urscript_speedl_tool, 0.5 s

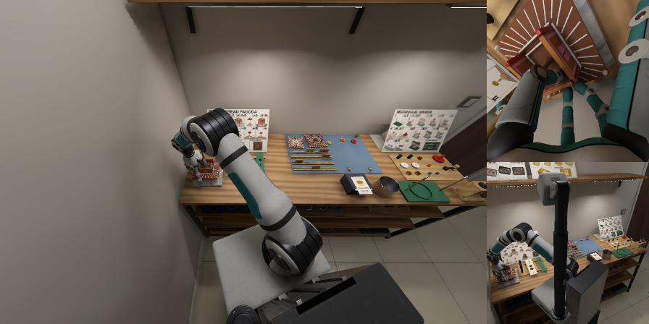R -269 785 584, 8 98 16, -100 8 0, 20, tips 0 -18 147, 110 -36 131, 10 15 147, -10 14 147, -110 -36 132. Base. Camera 1761, 0 78 62, 100 0 0

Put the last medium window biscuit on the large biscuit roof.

speedl(in_tool([-0.007, 0.000, -0.057, 0.01, 0.01, 0.02]), a=5)
rq_move(222)
set_thumb([0.000, 0.000, 0.000])
set_index([0.000, 0.000, 0.000])
set_middle([0.000, 0.000, 0.000])
set_ring([0.000, 0.000, 0.000])
set_little([0.000, 0.000, 0.000])
set_base([0.000, 0.000, 0.000])
